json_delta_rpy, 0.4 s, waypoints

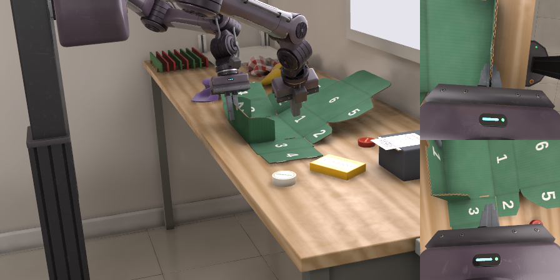R 535 -216 96, 18 50 -85, 98 -7 16, 0. L 422 -4 39, -1 -38 -93, -100 3 0, 3. Base. Camera -53 -1795 585, 20 93 -31, 97 -24 -7

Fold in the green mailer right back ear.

{"right": {"position": {"x": 75.0, "y": -54.4, "z": -56.1}, "rotation": {"roll": 5.9, "pitch": -10.0, "yaw": -2.6}}, "left": {"position": {"x": 0.4, "y": 0.9, "z": -4.6}, "rotation": {"roll": 0.1, "pitch": 0.1, "yaw": 0.1}, "grip": 0.00}, "base": {"forward": 0.1, "left": 0.0, "turn_left": 0.0}}
